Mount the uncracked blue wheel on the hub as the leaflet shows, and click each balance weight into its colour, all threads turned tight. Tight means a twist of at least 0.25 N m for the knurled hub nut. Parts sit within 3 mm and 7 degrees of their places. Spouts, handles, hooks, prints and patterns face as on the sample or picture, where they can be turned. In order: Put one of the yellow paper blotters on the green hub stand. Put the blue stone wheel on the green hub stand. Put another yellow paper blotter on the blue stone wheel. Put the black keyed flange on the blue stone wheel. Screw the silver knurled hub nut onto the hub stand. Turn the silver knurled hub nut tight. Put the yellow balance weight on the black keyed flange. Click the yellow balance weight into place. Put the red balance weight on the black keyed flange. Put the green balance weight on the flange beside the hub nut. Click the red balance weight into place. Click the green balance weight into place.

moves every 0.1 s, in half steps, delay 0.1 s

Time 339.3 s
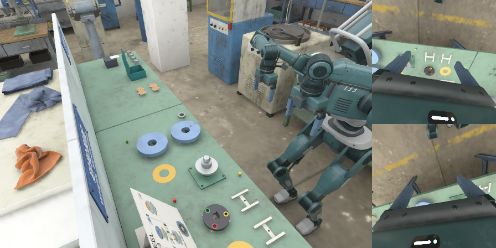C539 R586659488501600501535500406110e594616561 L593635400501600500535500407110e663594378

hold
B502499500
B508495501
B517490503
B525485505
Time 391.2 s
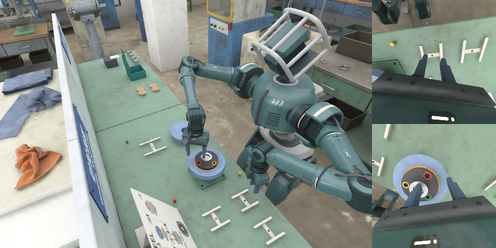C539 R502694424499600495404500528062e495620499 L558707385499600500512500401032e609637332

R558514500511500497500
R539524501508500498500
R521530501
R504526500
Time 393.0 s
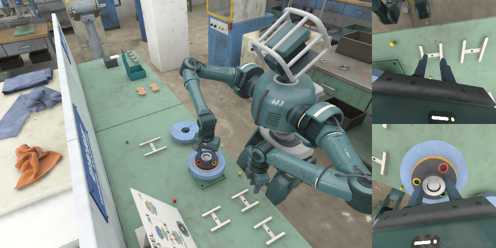C539 R511700424500600500409500540051e496620493 L558707385499600500512500401032e609637332

R501500498501592498500e512476491
R502500501499594497500
R500500500499584497500
R500500500499574497500
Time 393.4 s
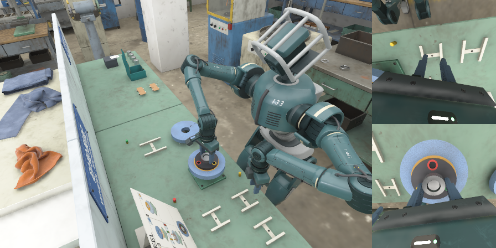C539 R511700424499600501453499588052e499616491 L559707385499600500512500401032e609637332

R498500499499556497500
R497500501498530499500
R497500501
hold
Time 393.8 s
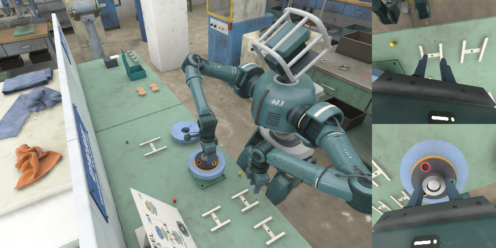C539 R511700424500600501475499597050e500614490 L559707385499600500512500401032e609637332

hold
R499500502498524499500
R499500502498550499500
R499500502500570500500
R497500501498588499500e516476493
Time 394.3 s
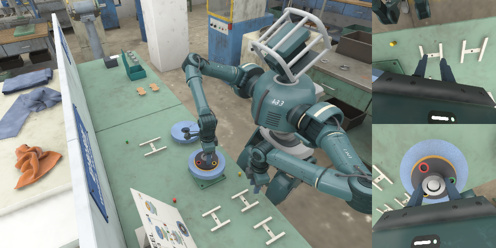C539 R511700424499600501494499600051e501613490 L559707385499600500512500401032e609637332

R499500502498594499500
R498500503498590499500
R500500504498578499500
R500500504498568499500
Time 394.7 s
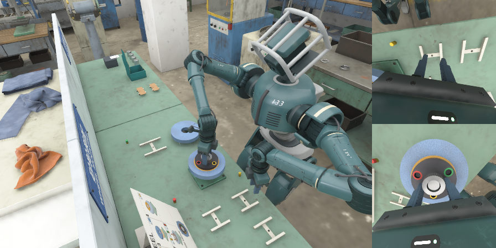C539 R511700424500600501547500588051e503609488 L559707385499600500512500401032e609637332

R500500504498544499500
hold
hold
hold
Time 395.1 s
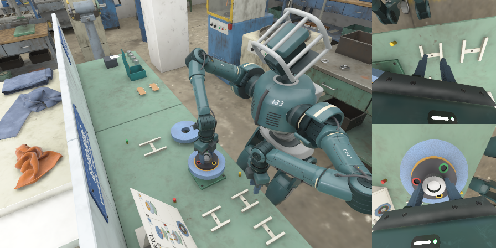C539 R511700424500600500572500570051e505607487 L558707385499600500512500401032e609637332

R502500504500500500510
hold
hold
hold
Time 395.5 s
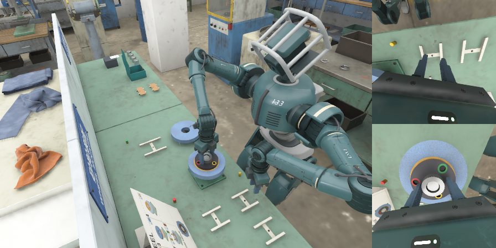C539 R511700424501600500572499569060e505607488 L559707385499600500512500401032e609637332

R500500500499488502500
R500500500499468502500
R500500500500446500500
R500500500502430501500
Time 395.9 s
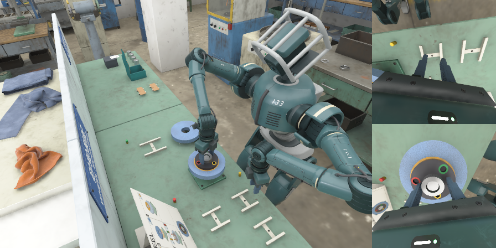C539 R511700424500600500565500576060e504607488 L559707385499600500512500401032e609637332

R500500500502428501500
R500500500500436500500
R498500499500456500500
R500500500500480500500
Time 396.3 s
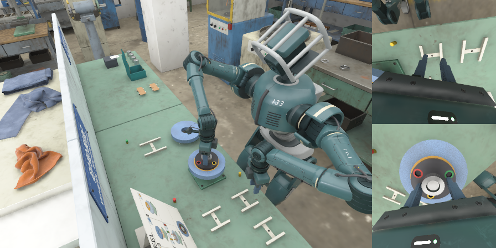C539 R511700424500600500522500598060e502611490 L559707385499600500512500401032e609637332

hold
hold
R500500500500500500480
hold
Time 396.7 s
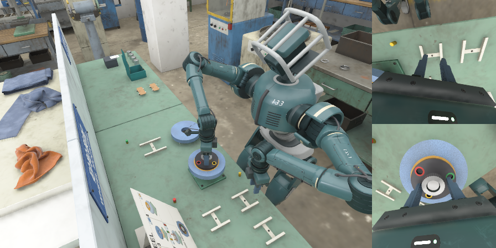C539 R511700424500600500513500599060e501612490 L559707385499600500512500401032e609637332

hold
hold
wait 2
R501500503500512500500
R501500503500534500500
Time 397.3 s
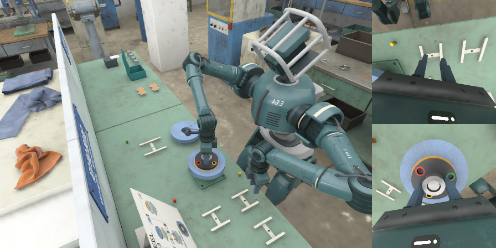C539 R511700424500600500512500599051e501612490 L559707385499600500512500401032e609637332

R499502502500562500500
R498502503500580500500e517474491
R498502503498588499500
R500500504498594499500
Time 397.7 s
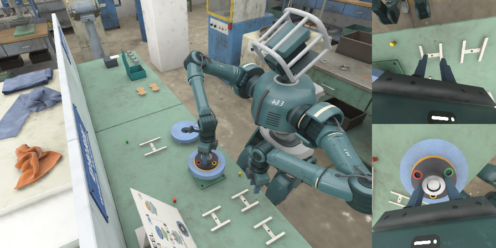C539 R511700424500600501545499590051e503609488 L559707385499600500512500401032e609637332

R500500504498588499500
R501500505500576500500
R501500505500558500500
R504500505500536500500
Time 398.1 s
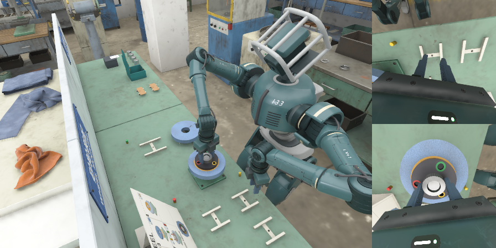C539 R510700424500600500588500548052e507605486 L558707385500600500512500401032e609637332

hold
hold
R504500505500506500512
hold
